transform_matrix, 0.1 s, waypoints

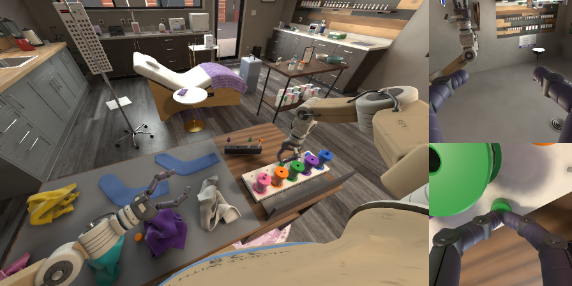R 362 -521 921, -3 2 -100, 54 84 0, 0, tips 0 -6 146, 0 9 146. L 347 1 1082, 35 -94 0, 94 35 0, 70, tips 0 43 146, 0 -43 146. Base. Head -22 46. Camera 79 -13 1510, 65 -27 -71, -38 -93 1
right matrix: -0.841 0.540 -0.028 0.362 0.540 0.842 0.017 -0.521 0.033 -0.001 -0.999 0.921; gripper: 0.000; thumb: 0.000 -0.006 0.146; index: 0.000 0.009 0.146
left matrix: 0.000 0.935 0.354 0.347 -0.003 0.354 -0.935 0.001 -1.000 -0.001 0.003 1.082; gripper: 0.070; thumb: 0.000 0.043 0.146; index: 0.000 -0.043 0.146
base: 0.000 0.000 0.000
head: -0.385 0.801

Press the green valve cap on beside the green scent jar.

right matrix: -0.841 0.541 -0.019 0.362 0.540 0.841 0.024 -0.521 0.029 0.010 -1.000 0.919; index: 0.000 0.005 0.146
left matrix: 0.005 0.935 0.354 0.347 -0.010 0.354 -0.935 0.001 -1.000 0.001 0.011 1.082; thumb: 0.000 0.044 0.146
base: 0.001 0.000 0.000
head: -0.376 0.802
